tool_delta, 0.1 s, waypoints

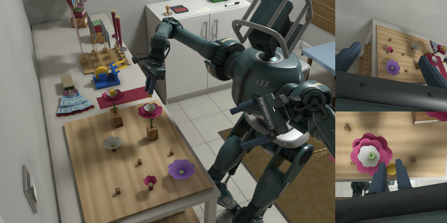R -110 788 1169, -26 95 -15, -51 0 86, 18. L 183 635 734, -89 45 0, -13 -27 95, 110. Base. Camera 1021, -2 61 79, 100 4 0

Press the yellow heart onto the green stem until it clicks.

R523453502499501502482 L500500500 B500500500
